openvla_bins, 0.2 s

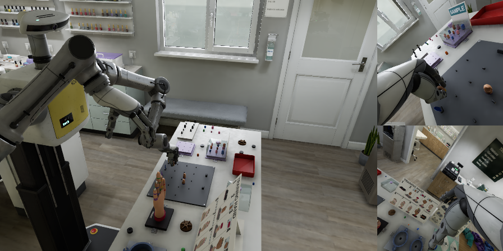R -159 29 716, -1 87 49, 97 13 -20, 104, tips 9 -10 133, 25 112 135, 7 113 135, -11 113 131. L -88 211 1483, -1 87 49, -42 44 -79, 8, tips 17 -39 135, 26 -62 135, 7 -66 136, -11 -44 66. Base. Camera 951, 1 -87 -49

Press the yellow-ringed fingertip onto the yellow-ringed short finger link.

128 128 128 128 128 128 255 128 128 128 128 128 128 128 128 128 128 128 128 128 122 125 128 128 128 0 128 128 128 128 128 128 128 128 128 128 128 128 128 128 128
